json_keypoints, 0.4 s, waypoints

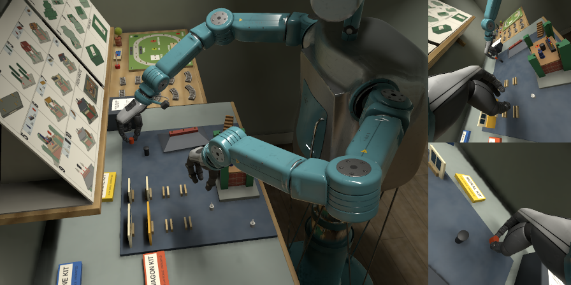R 667 -221 47, 3 1 -100, 96 27 3, 3, tips 15 33 124, 16 58 125, 7 44 68. L 467 164 162, 3 -5 -100, -50 86 -6, 25, tips 15 -27 124, 22 -67 125, 5 -67 126. Base. Camera 562 1007 915, -12 -80 -60, -99 15 -1
{"right": {"points": [663.2, -222.6, 167.3, 655.8, -224.0, 47.0, 677.8, -217.8, 47.7], "thumb": [15.2, 33.0, 124.0], "index": [16.2, 58.2, 124.9], "middle": [6.6, 43.6, 68.1]}, "left": {"points": [463.4, 169.6, 282.1, 455.7, 183.1, 161.0, 478.2, 144.1, 163.6], "thumb": [15.2, -26.7, 124.4], "index": [21.6, -66.8, 125.0], "middle": [4.6, -66.8, 125.6]}, "base": [0.0, 0.0, 0.000]}

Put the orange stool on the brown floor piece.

{"right": {"points": [602.3, -190.8, 219.8, 596.9, -192.8, 99.5, 615.1, -184.4, 100.2], "thumb": [16.3, 44.9, 120.5], "index": [18.0, 46.5, 120.9], "middle": [6.6, 43.6, 65.1]}, "left": {"points": [463.1, 169.7, 282.0, 455.4, 183.2, 160.9, 478.0, 144.1, 163.6], "thumb": [15.3, -26.5, 124.4], "index": [21.6, -66.9, 125.0]}, "base": [-0.1, 0.0, 0.000]}
